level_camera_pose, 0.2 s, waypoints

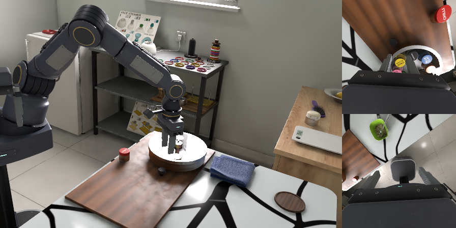R -369 327 583, 0 100 0, -85 0 -53, 110. L 35 547 915, 0 100 0, -45 0 90, 40. Base. Camera 655, 4 42 91, 100 -9 0
R408582396500600500415500447110 L509637479500600500455500590040 B500500500

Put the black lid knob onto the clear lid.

L507639474500600500425500566040
